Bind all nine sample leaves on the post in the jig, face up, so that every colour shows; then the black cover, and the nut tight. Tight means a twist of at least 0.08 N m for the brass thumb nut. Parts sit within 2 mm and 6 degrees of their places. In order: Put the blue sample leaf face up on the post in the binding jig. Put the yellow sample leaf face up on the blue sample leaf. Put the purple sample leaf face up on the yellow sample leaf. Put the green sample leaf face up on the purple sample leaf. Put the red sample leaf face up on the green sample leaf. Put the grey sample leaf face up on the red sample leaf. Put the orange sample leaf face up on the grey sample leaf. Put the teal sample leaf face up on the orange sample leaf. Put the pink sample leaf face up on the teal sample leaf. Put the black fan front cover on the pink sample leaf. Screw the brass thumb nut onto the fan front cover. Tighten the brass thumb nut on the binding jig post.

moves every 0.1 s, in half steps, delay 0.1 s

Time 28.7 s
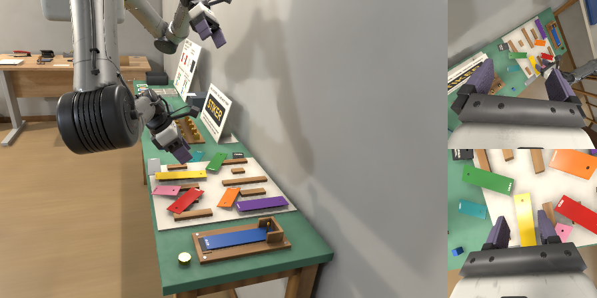C525 R478593447556582511520500402052e454536362 L494518509546574450456470415094e441527594

R500540500
R499552498
R499552498
R499542498
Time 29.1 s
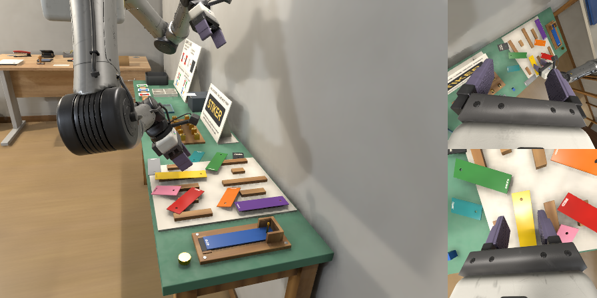C525 R478602447556582511520500402052e453538364 L494519510546574450456470415094e441527594

R500530500
R500516500
hold
hold
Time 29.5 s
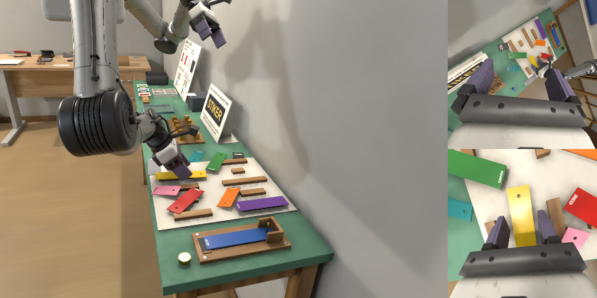C525 R478607447556582512520500402052e452539366 L494518509546574450456470415094e441527594

R500500500500500500480
hold
hold
hold
hold
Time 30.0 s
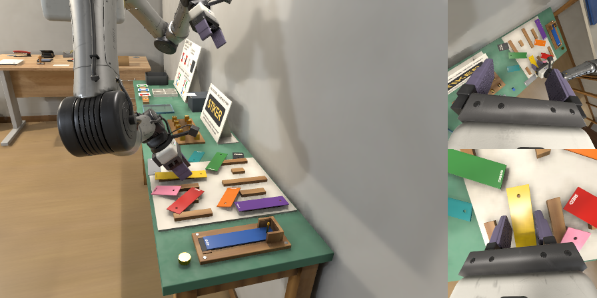C525 R478607447556582512520500402039e452539366 L494518509546574450456470415094e441527594

hold
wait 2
R504480495500500500490
R510462485
R530456456498498501500
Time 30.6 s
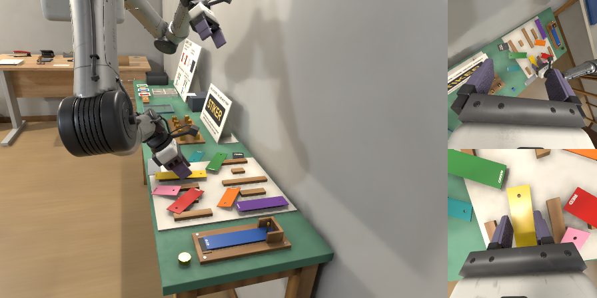C525 R479603446556582512520500402039e453537364 L494518510546574450456470415094e441527595

R548466429498496501500
R562474409500496500500
R564482405501496502500
R564488405501496502500
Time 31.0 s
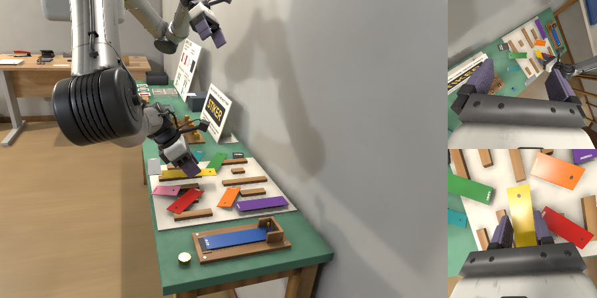C525 R489598431556582512522500402039e460522351 L494518509546574450456470415094e441527594

R564492405500496500500
R566494404500496500500
R563496403500494500500
R566500404
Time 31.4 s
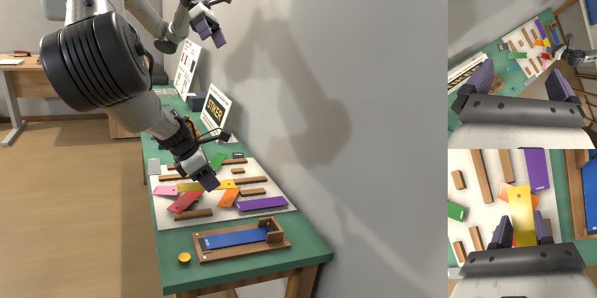C525 R502596412555583514525500403039e464505342 L494519509546574450456470415094e441527594

R565502402498496501500
R563506406498496501500
R560506410500496500500
R548506429500496500500
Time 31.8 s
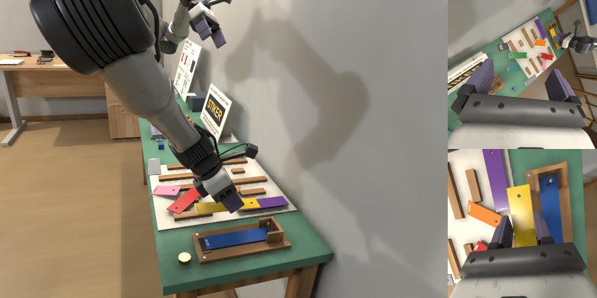C525 R516597392554583516528500404039e466495339 L494518509546574450456470415094e441527595

R533504450
R516502476
hold
hold
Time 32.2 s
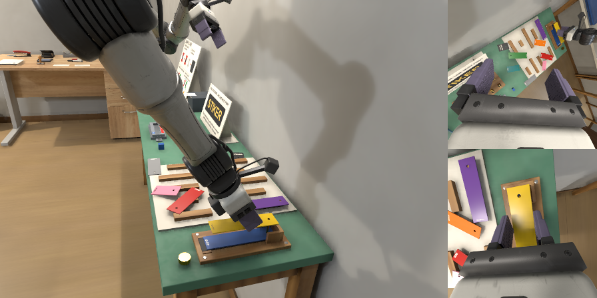C525 R522598383554583517530500405039e467493338 L494519509546574450456470415094e441527594

hold
hold
R500506500
R499512503498500501500
R499514503
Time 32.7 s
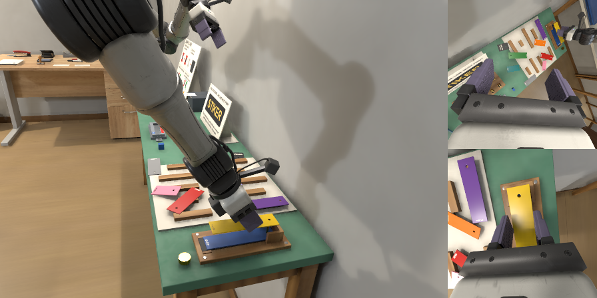C525 R522599383553583516530500404039e467494339 L494519509546574450456470415094e441527594

R500512500
R500508496
R500506496
R498504501
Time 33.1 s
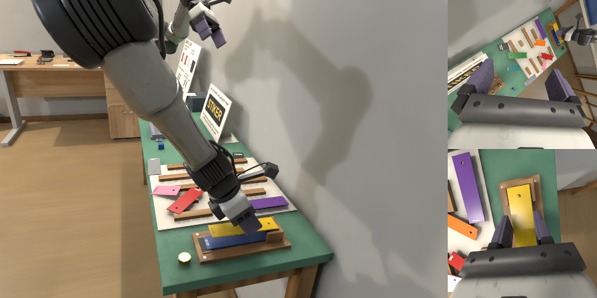C525 R521601383553583516530499405039e467496339 L494518509546574450456470415094e441527594

R498502504
R501502502
R503502498
R502502499
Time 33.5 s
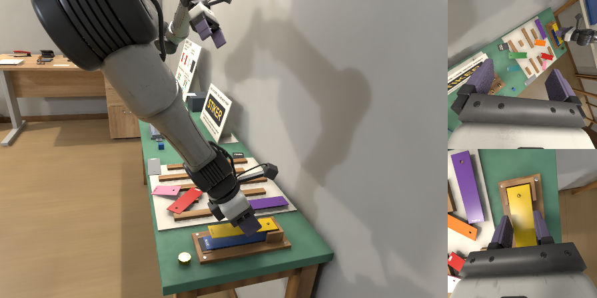C525 R522601383553583516530499405039e467496339 L494518509546574450456470415094e441527594

R496500500
R497502502
R502504503
R504510502
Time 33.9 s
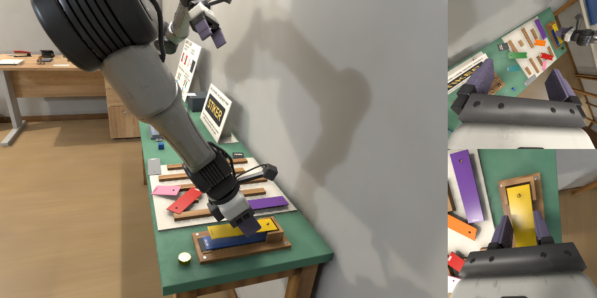C525 R521602383553583516530499404039e467497339 L494519509546574450456470415094e441527594

R502516499
R499520498
R499518498
R500514500499500503500
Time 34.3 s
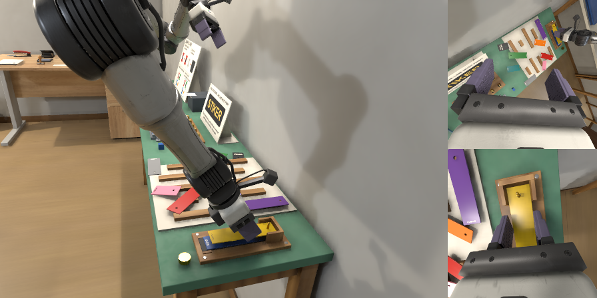C525 R521605383553583516530499405039e466500340 L494519509546574450456470415094e441527594

R500510500500500504514
R503504501499500503513
R500502500
hold
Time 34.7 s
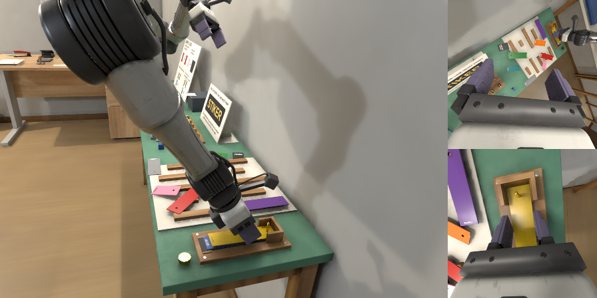C525 R522607383552584516530500405049e467501341 L494518509546574450456470415094e441527594

hold
hold
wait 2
R501480502
R504460507
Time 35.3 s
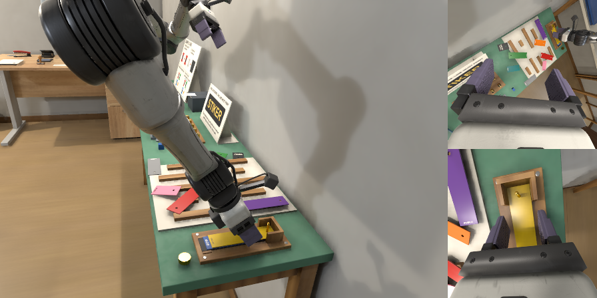C525 R522605384552584516530500404052e467500341 L494519510546574450456470415094e441527594

R517450532501500497500
R528452562503500493500
R537462588504500491500
R542474596504500491500
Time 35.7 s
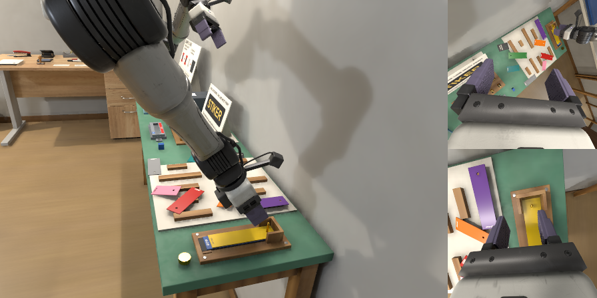C525 R527596395555582517530500404052e470498341 L494519509546574450456470415094e441527594

R544484597502500492500
R541488592502500492500
R532494572503500493500
R521498550503500493500
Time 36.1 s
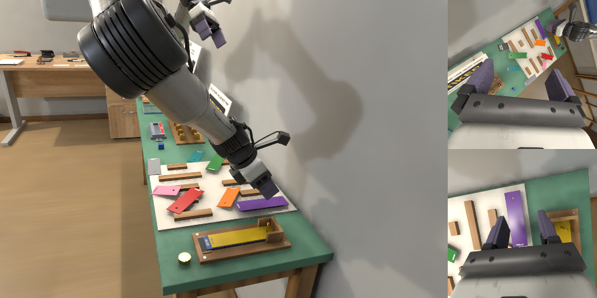C525 R535593413559578518530500404052e475508348 L494518510546574450456470415094e441527594

R510500524
hold
hold
hold
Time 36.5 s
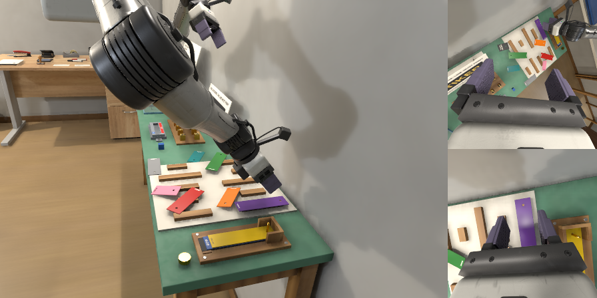C525 R536593416561577519530500404052e476510350 L494518509546574450456470415094e441527594

R500520500
R500540500
R498552501
R499552498
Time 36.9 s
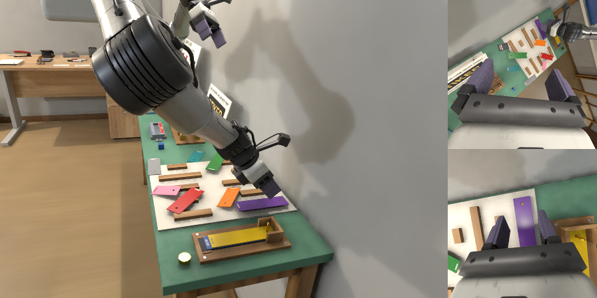C525 R536600416561577519530500404052e475514352 L494519510546574450456470415094e441527594

R499544498
R500530500
R500516500
hold
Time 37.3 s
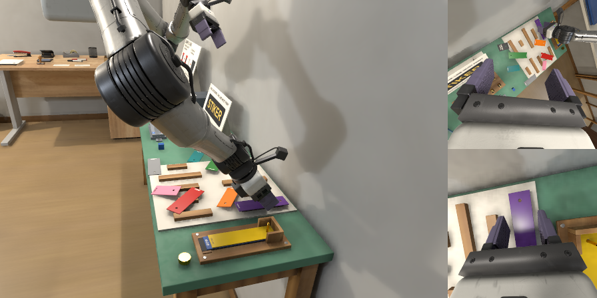C525 R536607416561577519530500404052e474518355 L494518510546574450456470415094e441527594

hold
R500500500500500500480
hold
hold
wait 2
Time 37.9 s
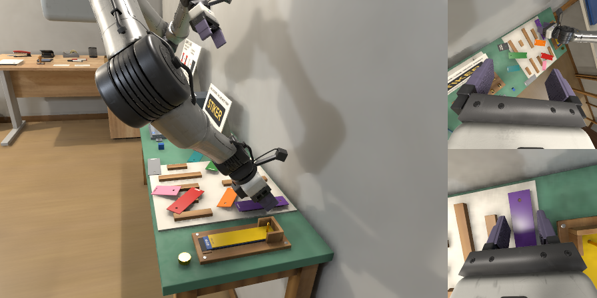C525 R536607416561577519530500404040e474518355 L494518509546574450456470415094e441527594

hold
hold
hold
R498482497
R496464489500500500490
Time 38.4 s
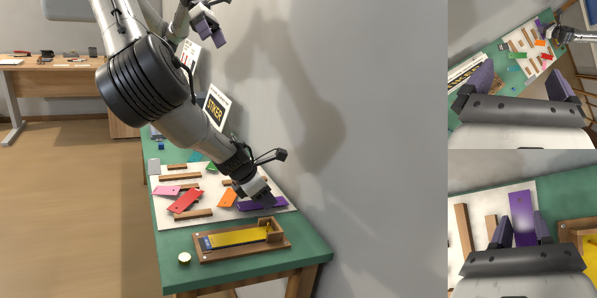C525 R536606416561577519530500404039e474518354 L494519510546574450456470415094e441527594

R486458462499500503500
R474464434
R463474412
R462484406
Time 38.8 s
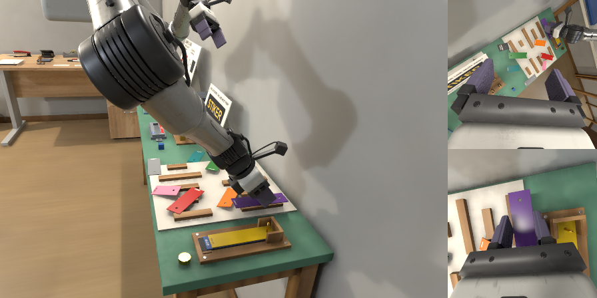C525 R531598404560578519530500404039e471506345 L494518509546574450456470415094e441527595

R462494406
R464498414498500501500
R470502431
R481502453
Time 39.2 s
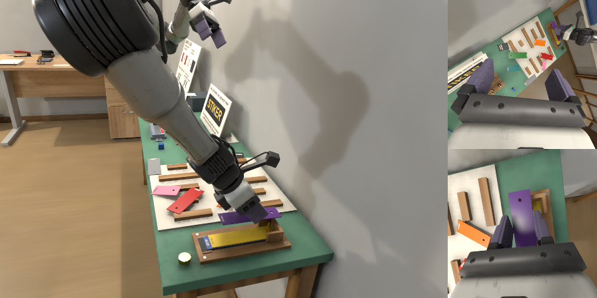C525 R524597386559578518530500405039e466496339 L494519509546574450456470415094e441527595

R491502477
R498500492
hold
hold
R500506500501500502500
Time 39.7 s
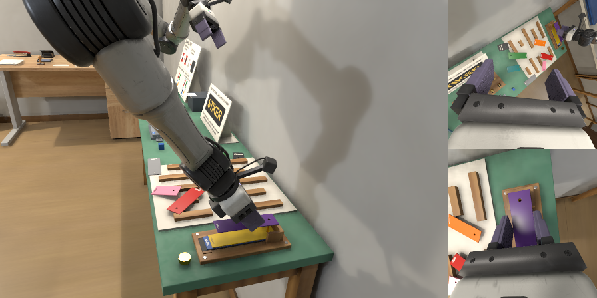C525 R523597383559578518530500404039e465495338 L494519509546574450456470415094e441527594

R501510502
R501512502501500502500
R500512500
R499510498
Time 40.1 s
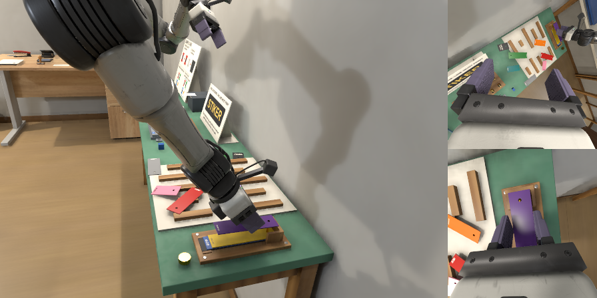C525 R523600383558579519530501404039e465497339 L494518510546574450456470415094e441527594

R498508497
R497506499
R498504504
R501502502
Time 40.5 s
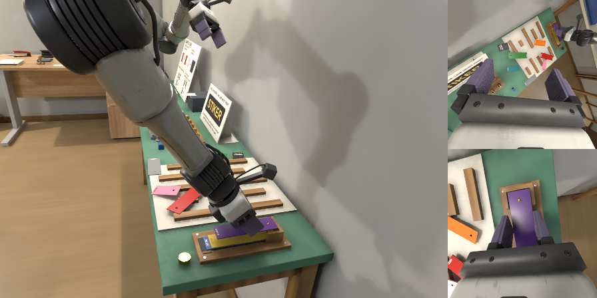C525 R523601383558579519530501404039e465498339 L494519509546574450456470415094e441527594

R506500499
R502500496
R496500500
R497502502
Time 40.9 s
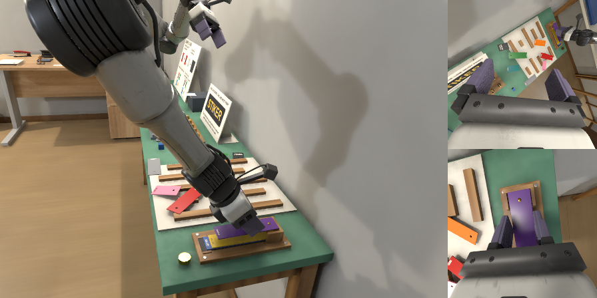C525 R523601383558579519530501404039e465498339 L494518509546574450456470415094e441527594

R502504503
R503512501
R502520499
R500522500499500503500
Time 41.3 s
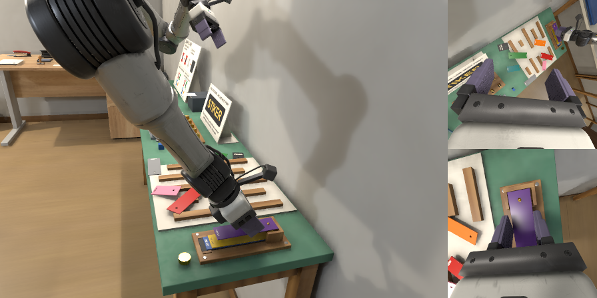C525 R523603384559579519530501404039e465500340 L494518509546574450456470415094e441527594

R500518500499500505514
R502508499499500505513
hold
hold
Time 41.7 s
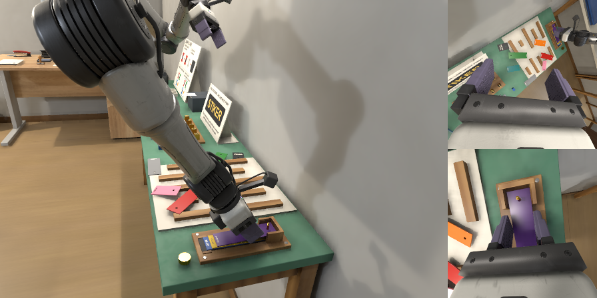C525 R523606384556581518530501404045e466501341 L494518509546574450456470415094e441527594

hold
hold
hold
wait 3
R499480505
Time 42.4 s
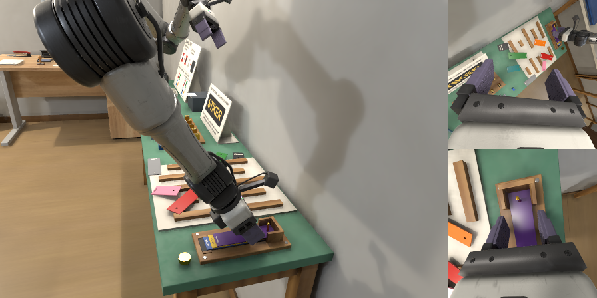C525 R523606384556581518530501404052e466501341 L494518509546574450456470415094e441527594

R496460516498496501500
R490454548497484502500
R482462583496472505500
R475472609497466507500
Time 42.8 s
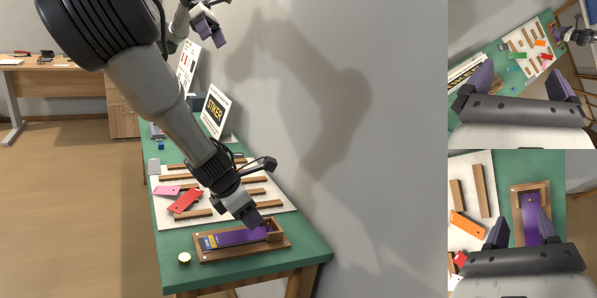C525 R521598393553582522539499408052e468496340 L494519509546574450456470415094e441527594

R473480614499464505500
R471486615499462505500
R471488615499460503500
R472488620501460502500
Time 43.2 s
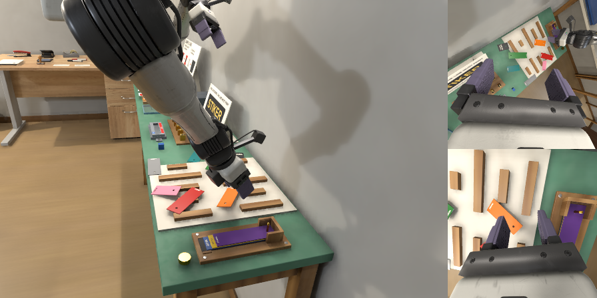C525 R515594417542584534562500422052e474501344 L494519509546574450456470415094e441527594

R471490618501462502500
R473494617503462501500
R473496617504462500500
R473498617503462498500
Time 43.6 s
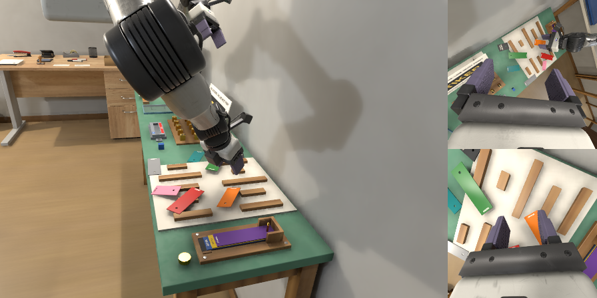C525 R509593444530583546583501444052e482509353 L494519509546574450456470415094e441527594

R472498615505462497500
R471500615507462496500
R474502607507464496500
R480502587507472496500
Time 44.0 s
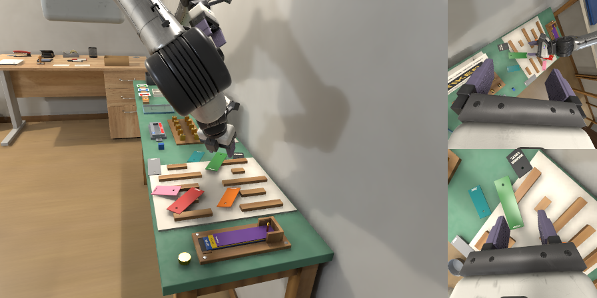C525 R504593465520581555594500465052e491518367 L494519509546574450456470415094e441527594

R485502560505482497500
R492502528503490498500
R496500509
R500500500500500500500
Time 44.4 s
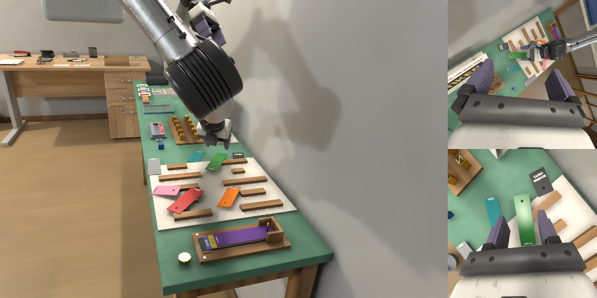C525 R502593473516579559597500474052e494520372 L494518509546574450456470415094e441527594

hold
hold
R499520498
R501542497
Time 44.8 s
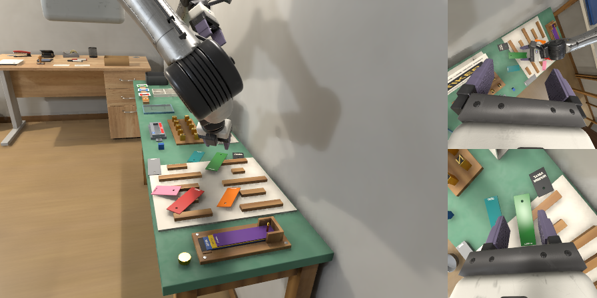C525 R502594473516579559596500474052e493521373 L494518509546574450456470415094e441527594

R499554498e484526512
R499552498e482526513
R499544498e486522511
R500532500
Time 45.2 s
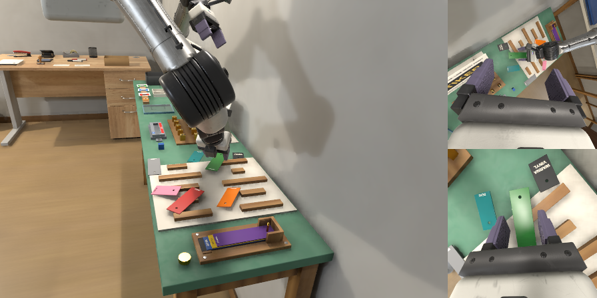C525 R501605472516579559597500474052e491526375 L494519509546574450456470415094e441527594

R502516499
hold
R499502498
R498500501500500500480
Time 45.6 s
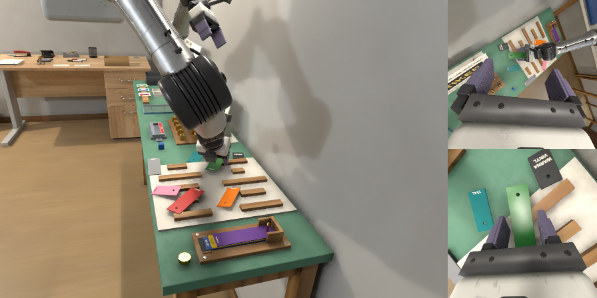C525 R501607472516579559596500474052e490527376 L494518509546574450456470415094e441527594

hold
R500500500
hold
hold
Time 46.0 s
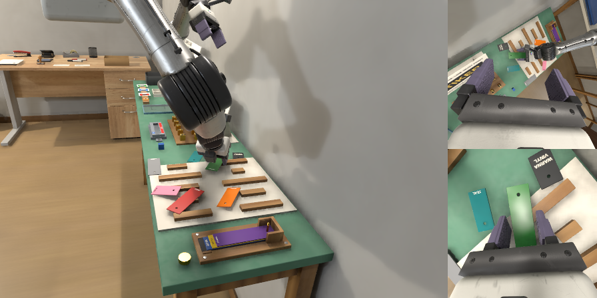C525 R501607472516579559596500474040e490527376 L494518509546574450456470415094e441527594

hold
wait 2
R501480495500502500490
R506462482500506500500
R515458447500516500500
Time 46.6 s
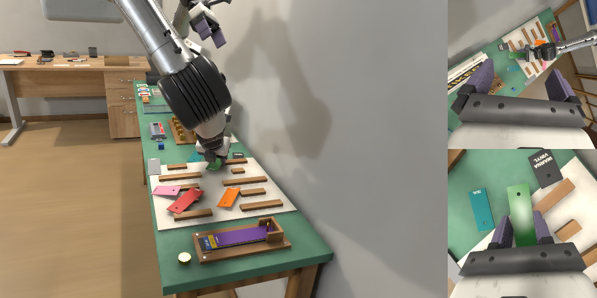C525 R501605472517579559596500473039e490525373 L494518510546574450456470415094e441527594

R520466413501528502500
R523478391499536503500
R525484387500536500500
R527488386499536498500
